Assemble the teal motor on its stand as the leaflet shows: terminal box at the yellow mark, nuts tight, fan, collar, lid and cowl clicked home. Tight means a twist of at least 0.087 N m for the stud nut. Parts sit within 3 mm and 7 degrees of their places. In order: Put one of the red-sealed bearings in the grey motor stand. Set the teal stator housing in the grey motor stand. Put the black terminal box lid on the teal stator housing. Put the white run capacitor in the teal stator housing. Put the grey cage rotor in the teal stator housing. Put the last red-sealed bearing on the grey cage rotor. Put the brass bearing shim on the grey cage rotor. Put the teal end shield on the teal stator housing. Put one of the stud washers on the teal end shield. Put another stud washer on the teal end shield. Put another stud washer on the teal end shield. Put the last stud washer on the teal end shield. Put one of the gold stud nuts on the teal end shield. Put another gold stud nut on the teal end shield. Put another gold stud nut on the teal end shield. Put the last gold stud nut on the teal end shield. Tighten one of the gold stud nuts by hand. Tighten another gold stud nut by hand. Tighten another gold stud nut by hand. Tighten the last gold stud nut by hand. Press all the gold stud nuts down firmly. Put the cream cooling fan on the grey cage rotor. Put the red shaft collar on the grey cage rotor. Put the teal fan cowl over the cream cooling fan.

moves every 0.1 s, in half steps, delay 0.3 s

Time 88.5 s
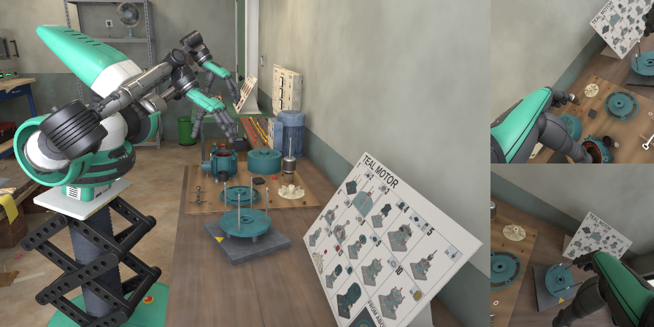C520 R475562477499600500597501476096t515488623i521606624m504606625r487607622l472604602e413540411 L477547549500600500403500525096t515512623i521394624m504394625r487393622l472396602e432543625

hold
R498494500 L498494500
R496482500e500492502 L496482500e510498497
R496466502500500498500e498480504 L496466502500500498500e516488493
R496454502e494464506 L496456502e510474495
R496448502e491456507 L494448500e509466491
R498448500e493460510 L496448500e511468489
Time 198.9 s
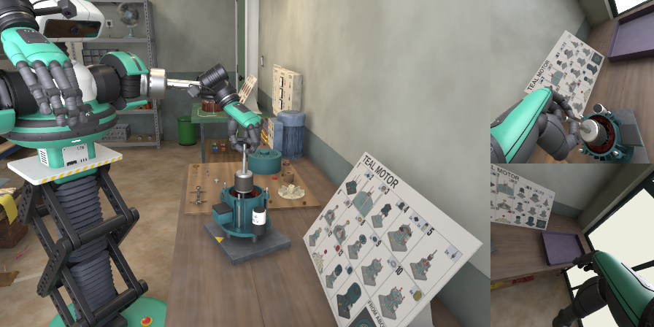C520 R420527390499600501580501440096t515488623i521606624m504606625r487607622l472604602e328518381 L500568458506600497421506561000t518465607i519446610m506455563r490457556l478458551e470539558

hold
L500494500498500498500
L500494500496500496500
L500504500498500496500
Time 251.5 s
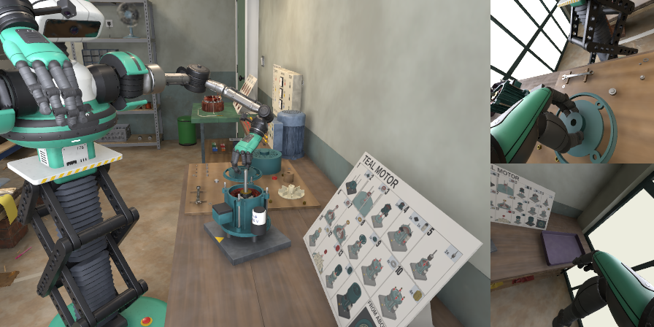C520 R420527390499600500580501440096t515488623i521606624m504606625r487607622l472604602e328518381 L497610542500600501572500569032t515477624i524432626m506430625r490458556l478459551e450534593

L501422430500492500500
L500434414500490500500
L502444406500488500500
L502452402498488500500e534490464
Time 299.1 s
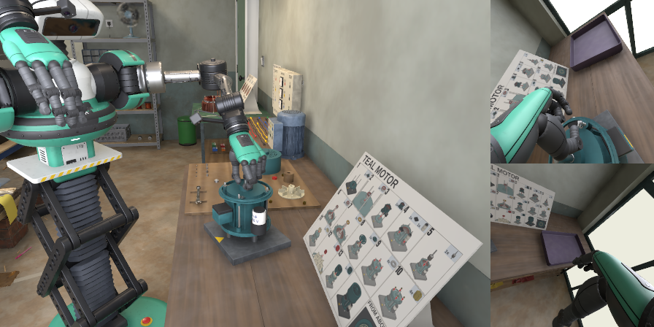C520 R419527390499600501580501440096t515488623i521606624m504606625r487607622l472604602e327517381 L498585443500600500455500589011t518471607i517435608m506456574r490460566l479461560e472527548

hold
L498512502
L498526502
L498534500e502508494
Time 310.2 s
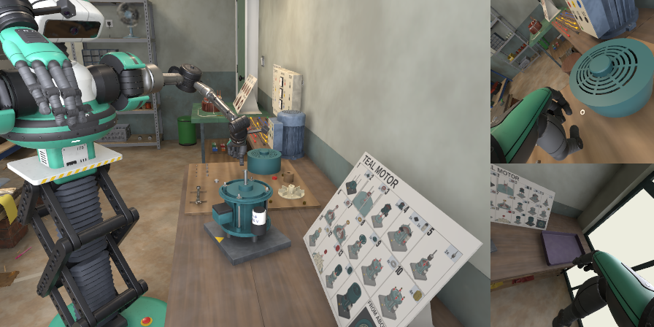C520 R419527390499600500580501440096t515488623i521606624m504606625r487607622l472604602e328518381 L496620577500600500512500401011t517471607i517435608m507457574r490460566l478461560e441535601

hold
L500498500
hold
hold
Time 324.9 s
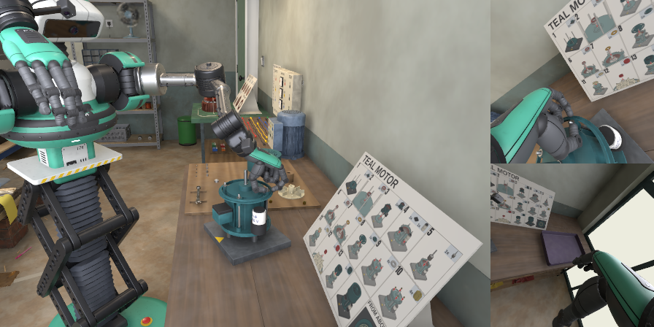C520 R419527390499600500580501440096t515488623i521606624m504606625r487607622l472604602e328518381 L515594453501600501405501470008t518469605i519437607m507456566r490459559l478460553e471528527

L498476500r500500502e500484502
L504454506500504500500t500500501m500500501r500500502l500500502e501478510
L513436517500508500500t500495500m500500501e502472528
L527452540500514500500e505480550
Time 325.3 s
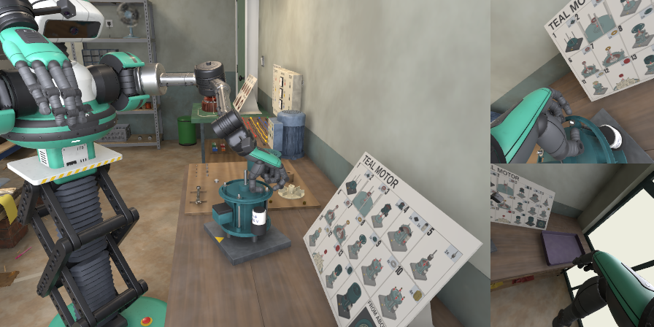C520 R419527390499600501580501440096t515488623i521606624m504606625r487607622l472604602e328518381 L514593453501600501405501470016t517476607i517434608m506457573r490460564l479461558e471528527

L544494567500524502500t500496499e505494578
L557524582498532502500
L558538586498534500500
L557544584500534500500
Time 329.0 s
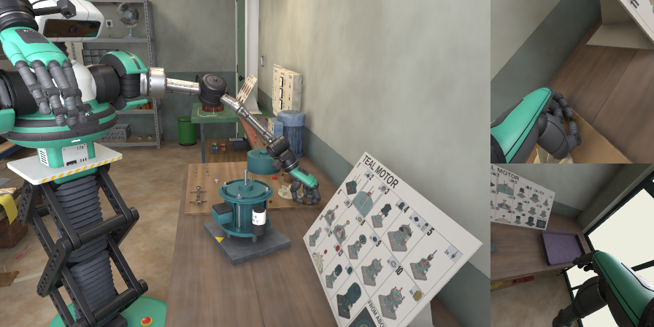C520 R419527390499600501580501440096t515488623i521606624m504606625r487607622l472604602e328518381 L551630506501600500405500532001t518465604i519442606m506457568r490460561l479460555e469542560

Lt501496499m500499498
Lt501495498i501505498r500499499l500499499
Li501505498l500499499
Lm500499499r500499499
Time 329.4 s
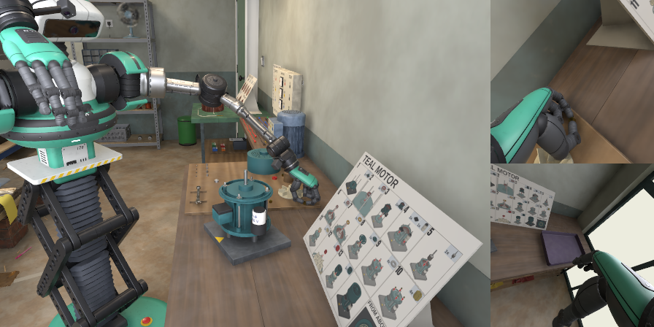C520 R419527390499600501580501440096t515488623i521606624m504606625r487607622l472604602e328517381 L551630506501600500405500532000t518464605i519443607m506457565r490459558l478460552e469542560

L500494500r500499499
L500486500
L500476500
L500468500
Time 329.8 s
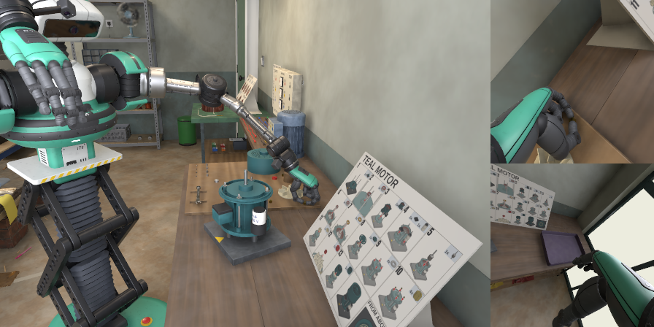C520 R419527390499600500580501440096t515488623i521606624m504606625r487607622l472604602e328517381 L551630506501600500405500532000t518464605i519443607m506456563r490458557l478458551e469542560

L500462500
L500462500
L500476500
L500492500
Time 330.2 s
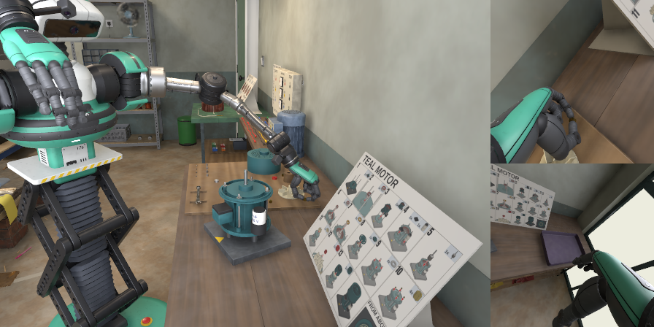C520 R419527390499600501580501440096t515488623i521606624m504606625r487607622l472604602e328518381 L551625506501600500405501532000t518464605i519443607m506455563r490458556l478458551e469540562

hold
Li501506497r499499500
L498498498
L487488491500504500500
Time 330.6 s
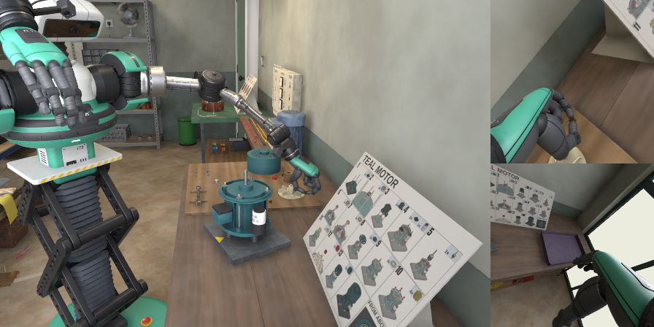C520 R419527390499600501580501440096t515488623i521606624m504606625r487607622l472604602e328517381 L551620506501600500405500532000t518464605i519443607m506455563r490458556l478458551e468538564

L471478480500512500500e495482516
L454466469498520500500
L439456458498526498500
L431450451498530498500
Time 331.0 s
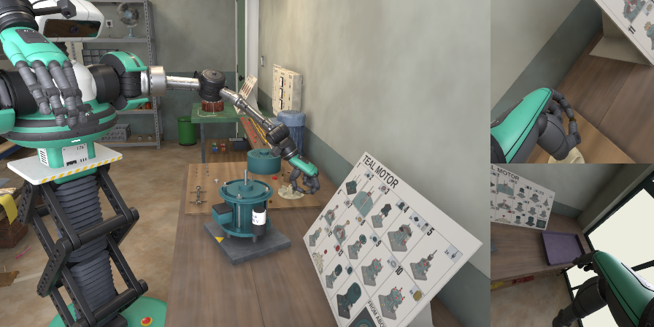C520 R420527390499600501580501440096t515488623i521606624m504606625r487607622l472604602e328518381 L549619504501600500406500534000t518464605i519443607m506455563r490457556l478458551e468538565

L427450449498532500500
L427448449498532500500
L427448451498532500500
L427448449498532500500e495484510
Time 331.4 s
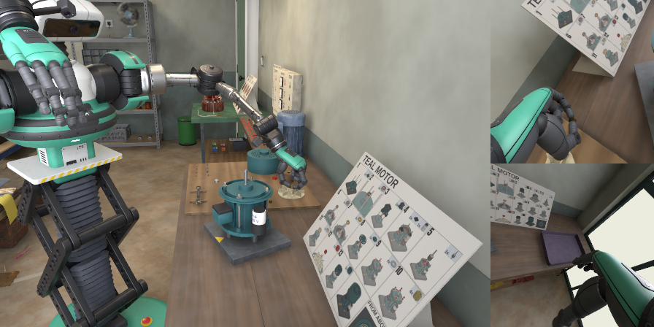C520 R419527390499600501580501440096t515488623i521606624m504606625r487607622l472604602e328517381 L536609495502600499415503552000t518464605i519443607m506455563r490457556l478458551e466534571

L427450449498530500500e498484504
L429450449496530500500e498486504
L435454456496530502500
L448462465498524502500
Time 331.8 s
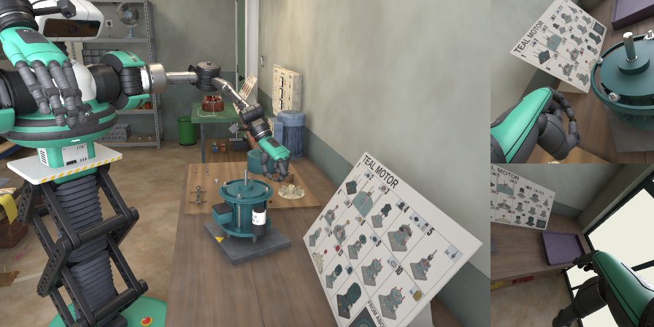C520 R419527390499600501580501440096t515488623i521606624m504606625r487607622l472604602e328517381 L520598483503600497429504571000t518464605i519443607m506455563r490457556l478458551e464531575

L464474476500516500500
L481486487500508500500
hold
hold
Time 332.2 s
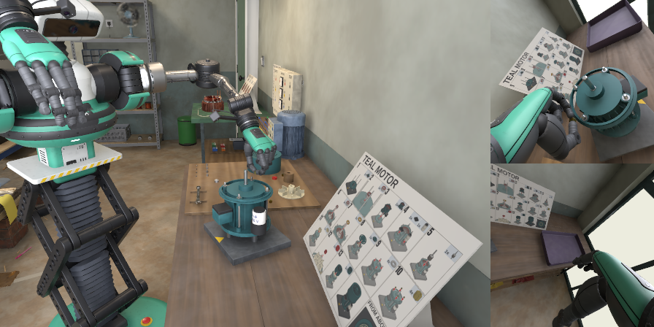C520 R419527390499600501580501440096t515488623i521606624m504606625r487607622l472604602e328517381 L508589475503600495444506583000t518464605i519443607m506455563r490457556l478458551e463528576

hold
L496506494
L495512490498500500500
L497520492
L498524498
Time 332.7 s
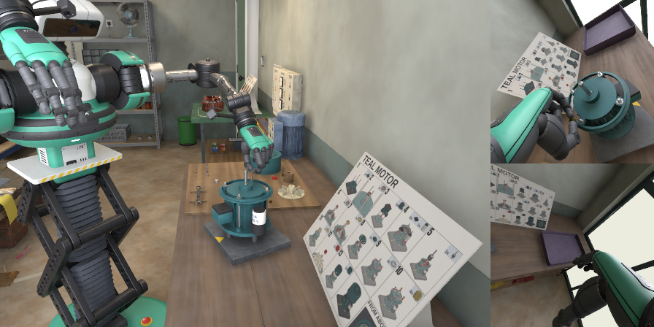C520 R419527390499600501580501440096t515488623i521606624m504606625r487607622l472604602e328517381 L506588473502600495446506584000t518464605i519443607m506455563r490457556l478458551e464528576

L500516502
hold
hold
Lt500496499i500504498
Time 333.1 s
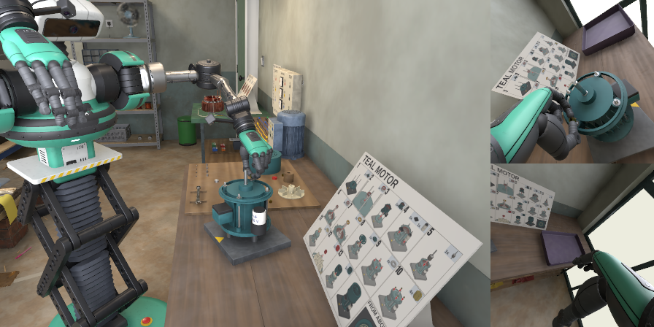C520 R419527390499600501580501440096t515488623i521606624m504606625r487607622l472604602e328517381 L505591472503600494446507584000t518464605i519444607m506455563r490457556l478458551e464529574

Lt500499499i500501499
Lt500501500i500499500
L500502500t500501500
Lt500502500i500498500
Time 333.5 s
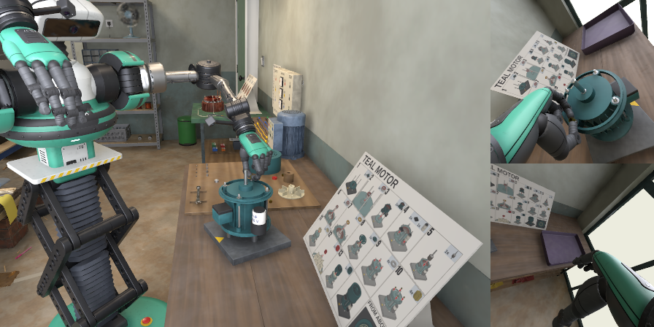C520 R419527390499600501580501440096t515488623i521606624m504606625r487607622l472604602e328517381 L505592472503600494446507584000t518465606i519444607m506455563r490457556l478458551e464529574

Lt500503500i500497500
Lt500504500i500497500
Lt500502500i500497500m500500501r500500501l500500501
L500496500i499498500m500501505r500503503l500501504
L500482500t500499501i499498501m500501506r500502506l500501503
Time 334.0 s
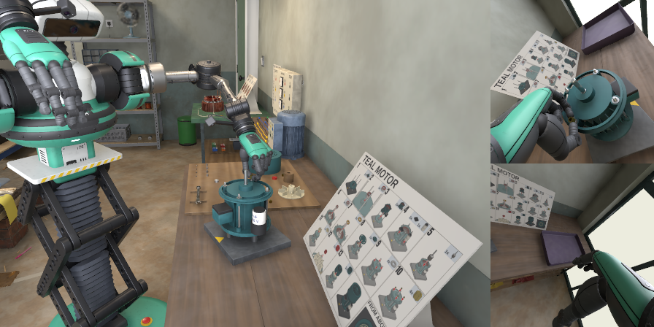C520 R419527390499600501580501440096t515488623i521606624m504606625r487607622l472604602e328517381 L505593472503600494446507584004t518467605i519442607m506455563r490457556l478458551e464529574

L502468502500498500500m500500506r500500504l501502505
L507476516502490500500m500500506r500500503l500500503
L514494531502482500500m500500505r500500502
L521520543502474500500m500500502r500500502l500500502
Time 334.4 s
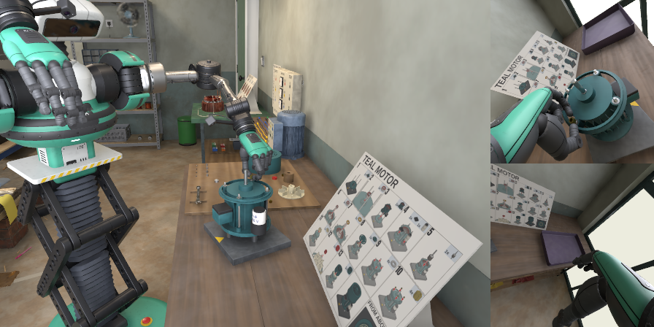C520 R419527390499600501580501440096t515488623i521606624m504606625r487607622l472604602e328517381 L505591472502600494446507584007t518469606i518438607m506456567r490459559l478459554e464529574

L525538554502468502500m500500502r500500502
L526546558504466502500r500500502
L528546558504466502500r500500502l501500501
L526548558502464502500m500500501r500500502
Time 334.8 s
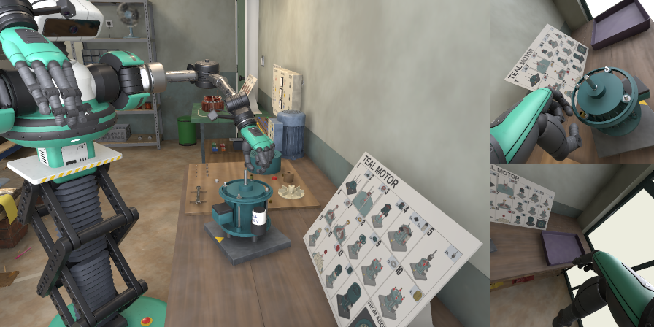C520 R419527390499600501580501440096t515488623i521606624m504606625r487607622l472604602e328517381 L508590478503600495436506576007t518468606i518438608m506456573r490459563l478460557e462529578

L526546558502464502500
L528546560504464502500r500501501l500501501
L528550558504466502500
L525558554502468502500e502502498
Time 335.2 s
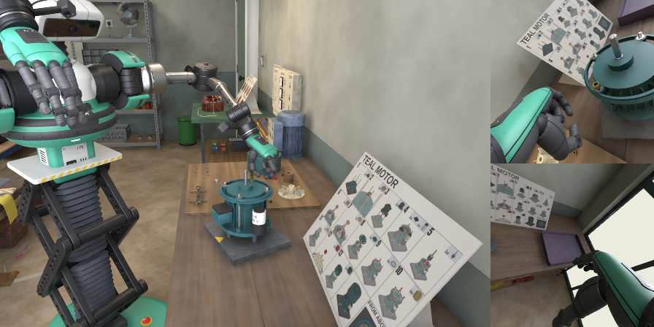C520 R419527390499600501580501440096t515488623i521606624m504606625r487607622l472604602e328517381 L514600491502600497418503557007t518468606i518438608m506456574r490459565l478460559e460532582

L523564550502470502500l501500500e504504494
L516556531500480500500
L505546516502490500500
L502524506
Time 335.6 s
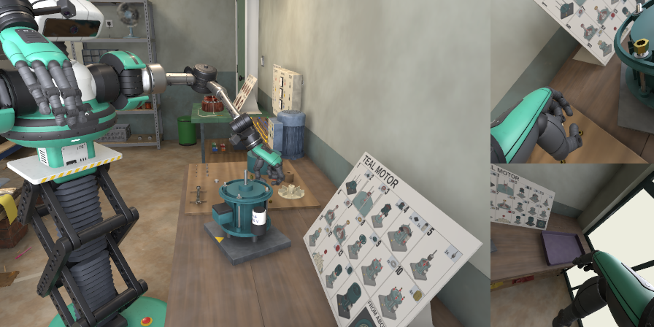C520 R419527390499600500580501440096t515488623i521606624m504606625r487607622l472604602e328517381 L520612504500600499406500534007t518468606i518438608m506456574r490460566l478461560e459533583

L498508502500500500500
L498500500
hold
hold
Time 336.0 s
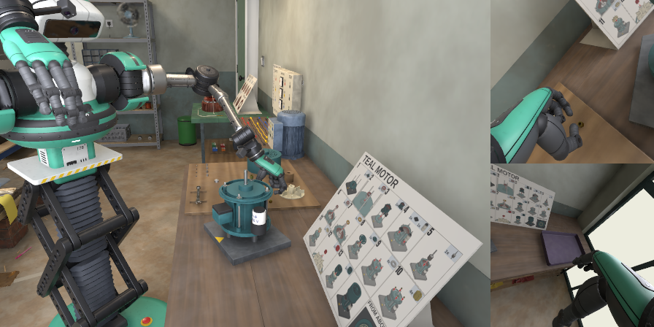C520 R419527390499600500580501440096t515488623i521606624m504606625r487607622l472604602e328518381 L522622509500600500403500524007t518468606i518438608m506456574r490460566l479461560e460535581

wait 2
L502496498
hold
L500498500
hold
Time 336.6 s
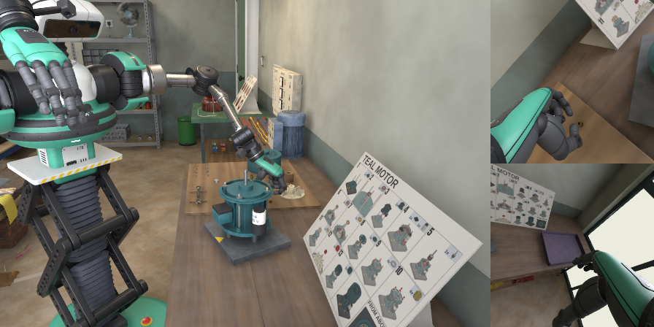C520 R419527390499600501580501440096t515488623i521606624m504606625r487607622l472604602e328518381 L522622508500600500403500524007t518468606i518438608m506456574r490460566l479461560e460535581

hold
L500508502500506500500t499503500i499497500
L500518504500510500500
L500530504500508500500
L500538500500506500500t500501500
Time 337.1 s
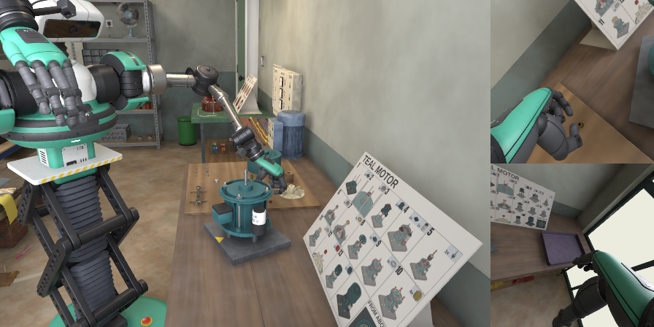C520 R419527390499600501580501440096t515488623i521606624m504606625r487607622l472604602e328518381 L522622508500600500403500525007t518468606i518437608m506456574r490460566l479461560e460535581

L500534500
L500522500
L500510500
hold
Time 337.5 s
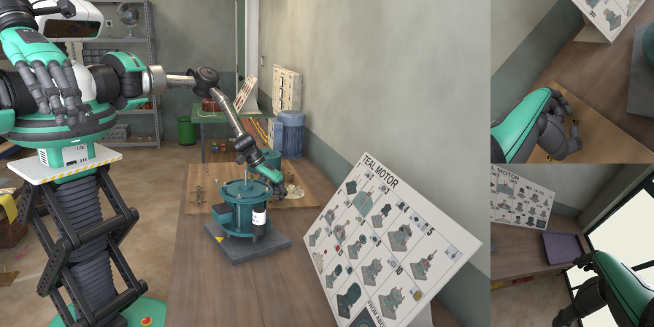C520 R419527390499600500580501440096t515488623i521606624m504606625r487607622l472604602e328518381 L522629509500600500405500531011t517471606i517435608m506456574r490460566l479461560e461537580

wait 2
Lt500495500i500504501
L500502500
Li500504501
Li500505500
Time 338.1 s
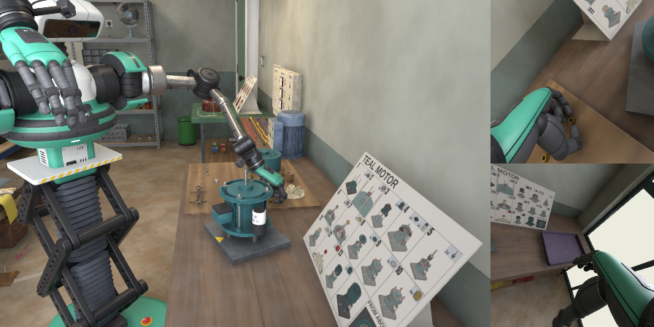C520 R419527390499600500580501440096t515488623i521606624m504606625r487607622l472604602e328518381 L523630509500600500405500531011t517471606i518435607m506456574r490460566l479461560e461538579

Lt500499500i500505500
Lt500499500
Lt500498500i500505500
Lt500497500
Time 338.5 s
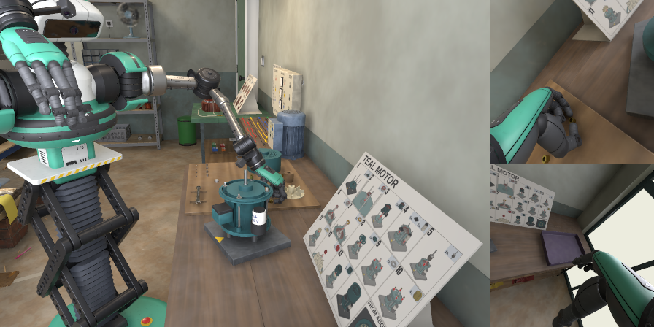C520 R419527390499600501580501440096t515488623i521606624m504606625r487607622l472604602e328518381 L523630509500600500405500530004t517466606i518439608m506456574r490460566l479461560e462538579

Lt500501500i500501500
Lt501499498i501502498m500500499r500500499l500500499
Lt501496497i501504497m500500497r500500497l500500497
L498500502t501494497l501500497
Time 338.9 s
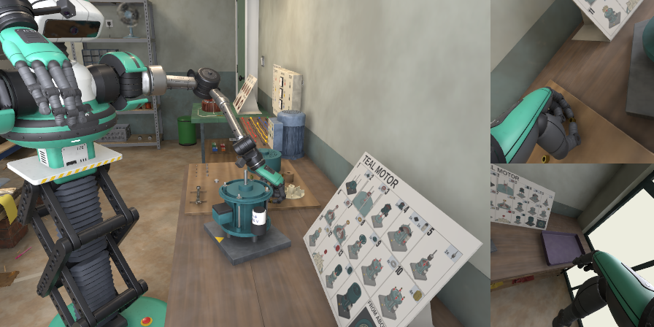C520 R419527390499600501580501440096t515488623i521606624m504606625r487607622l472604602e328518381 L523630509500600500405500531000t517465607i518443608m506456574r490460566l479461560e462538579

L498494500i501505498m500500497r500500497
L500486500m500500497r500500497l501499497
L500474500m500500497
L500466500t500495498m500500497r500500497
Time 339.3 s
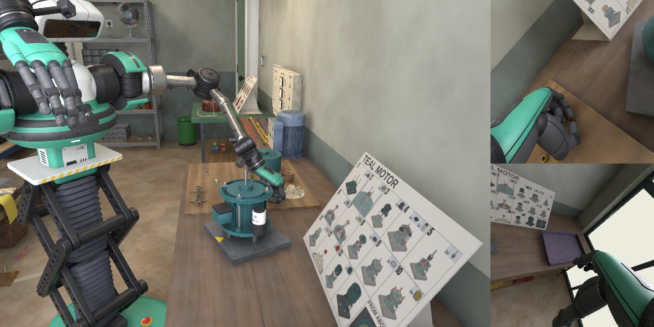C520 R419527390499600501580501440096t515488623i521606624m504606625r487607622l472604602e328518381 L523630509500600500405500531000t518465605i519443607m506456572r490460564l479461557e461538579

L500462500i500506498m500500497r500499497l500500498
L500464500
L500476500t501494498m500500497r500499497l500500498
L500492500
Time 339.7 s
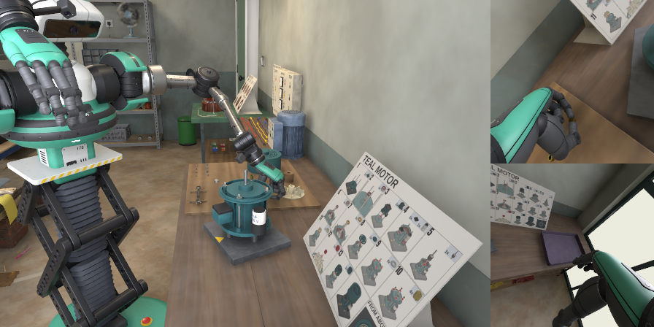C520 R419527390499600501580501440096t515488623i521606624m504606625r487607622l472604602e328518381 L523625509500600500405500531000t518465606i519444607m506456568r490460561l479460554e460536581

hold
Lt501494497m500499498r500499499l500499499
L500496500
L496482496500498500500
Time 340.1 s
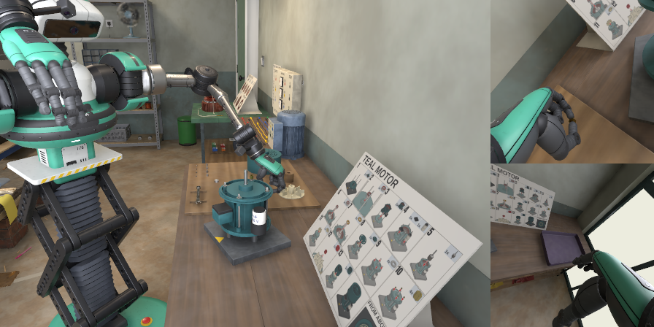C520 R419527390499600500580501440096t515488623i521606624m504606625r487607622l472604602e328518381 L523620509500600500405500531000t517465606i519444608m506456565r490459557l479460552e459535583

L489464489500496498500r499499499l500499499
L472448474500490498500
L457438459500482498500e504484496
L445440448500478496500e513486481
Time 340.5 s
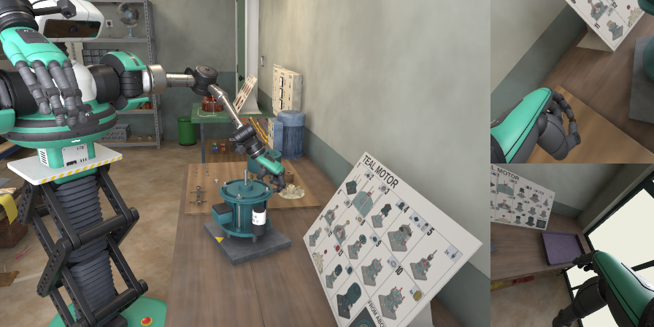C520 R419527390499600501580501440096t515488623i521606624m504606625r487607622l472604602e328518381 L522619508500600500405500530000t517465606i519444608m506455563r490458557l478459551e459535583

L440442440500476496500e522488465
L436448438500474498500e529486450
L436450438502474496500
L436450436502474496500
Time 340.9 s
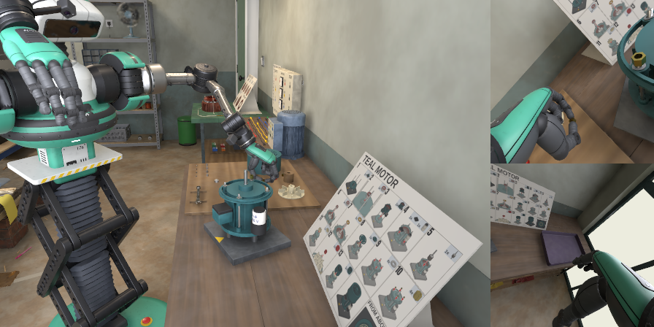C520 R419527390499600500580501440096t515488623i521606624m504606625r487607622l472604602e328517381 L514607500502600500402502519000t517465606i519444608m506455563r489458556l478458551e460533582

L436450434502472498500
L438450432502472496500
L442452430502474496500e525476395
L453460427502474496500
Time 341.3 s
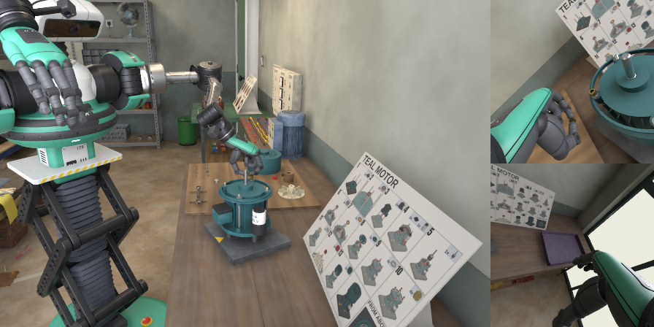C520 R419527390499600500580501440096t515488623i521606624m504606625r487607622l472604602e328517381 L500595487505600500400505499000t517465606i519444608m506455563r489458556l478458551e466530570

L463472427502476496500
L475502448502484498500
L490526475500492500500
L498522494
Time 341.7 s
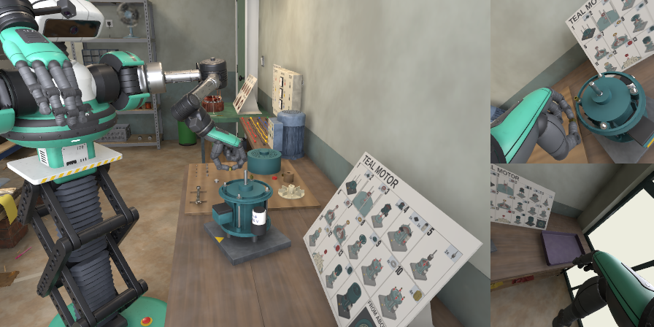C520 R419527390499600500580501440096t515488623i521606624m504606625r487607622l472604602e328517381 L488585472508600502403509479000t517465606i519444608m506455563r489458556l478458551e472526549

L500508502
hold
hold
L501500492
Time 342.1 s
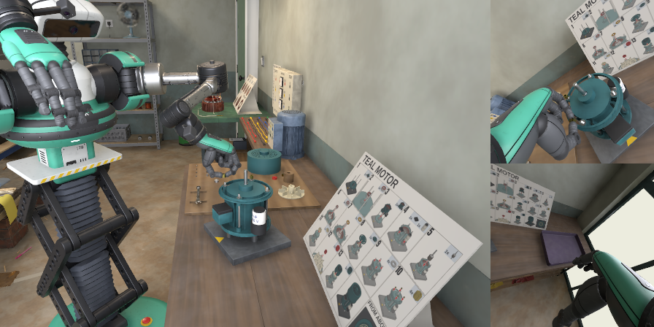C520 R419527390499600501580501440096t515488623i521606624m504606625r487607622l472604602e328517381 L485588464509600504405509471000t517465606i519444608m506455563r489458556l478458551e472528538

L505502486502500502500
L505510490
L500516496i502506496r500499500
L500520500
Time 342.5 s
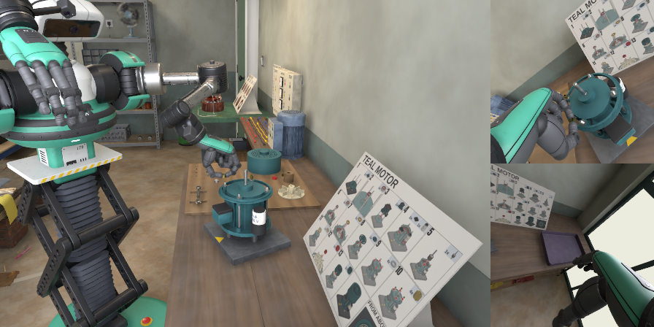C520 R419527390499600500580501440096t515488623i521606624m504606625r487607622l472604602e328517381 L485588464509600503405509471000t517465606i519444608m506455563r489458556l478458551e472528538

L500518500
L500512500
hold
hold
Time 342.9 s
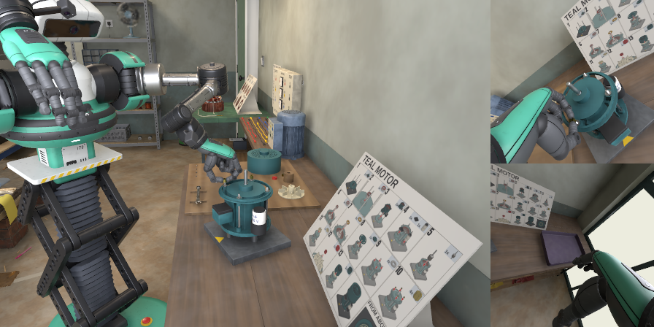C520 R419527390499600501580501440096t515488623i521606624m504606625r487607622l472604602e328517381 L485591462508600504405509471000t517465606i520444608m506455563r490457556l478458551e472529536

hold
Lt501497499i500503498
Lt500500501i500501500
Lt500501500i500499500
Lt500502500i500498500
Lt500502500i500497500
Lt500503500i500497500
Lt500503500
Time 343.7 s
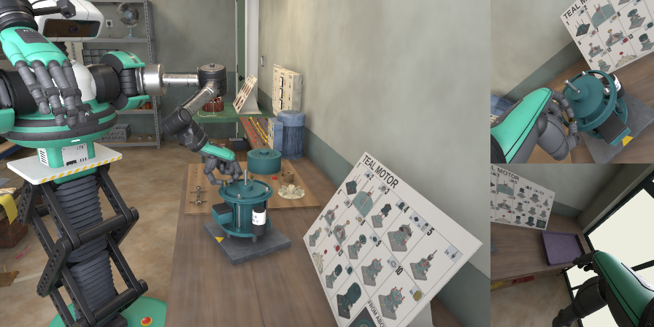C520 R419527390499600500580501440096t515488623i521606624m504606625r487607622l472604602e328517381 L485592463508600504405509471001t517465606i520444607m506455563r490457556l478458551e472530536

Lt500501500i499497500m500501503r500502502l500501502
L498490500m500501507r500503504l500501503
L500474500i498498500m500502507r500502507l501502506e500482502
L504454506500498500500m500500506l501501503
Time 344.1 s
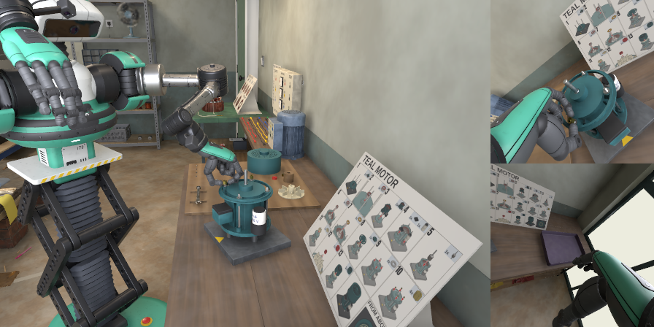C520 R419527390499600501580501440096t515488623i521606624m504606625r487607622l472604602e328517381 L486593462508600504405509471006t517469606i520440607m506455563r490457556l478458551e472530535

L507438513500496500500m500500505r500500504
L516456533500488500500l500500502
L530502560500478502500r500500502
L541536577498472504500r500500502e499514552
